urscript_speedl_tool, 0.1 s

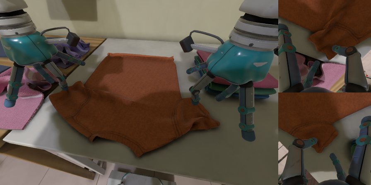R 165 186 161, 0 100 0, 98 0 20, 48, tips 0 -33 123, 96 0 108, 0 28 124, -93 0 111. L -232 190 223, -1 100 0, 88 1 -48, 48, tips 0 33 123, 96 0 109, 0 -28 123, -96 0 108. Base. Head 9 46. Camera 243, 0 72 70, 100 0 0

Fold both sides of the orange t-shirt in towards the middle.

speedl(in_tool([-0.001, 0.000, 0.050, 0.00, 0.00, 0.00]), a=5) # right
rq_move(180) # right
set_thumb([0.000, 0.026, -0.015]) # right
set_index([-0.015, 0.000, 0.015]) # right
set_middle([0.000, -0.072, -0.030]) # right
set_ring([0.010, 0.000, 0.011]) # right
speedl(in_tool([0.001, 0.001, 0.052, 0.00, 0.00, 0.00]), a=5) # left
rq_move(178) # left
set_thumb([0.000, -0.021, -0.010]) # left
set_index([0.000, 0.000, 0.000]) # left
set_middle([0.000, 0.066, -0.025]) # left
set_ring([0.003, 0.000, 0.010]) # left
set_base([0.000, 0.000, 0.00])
set_head([0.00, 0.00])
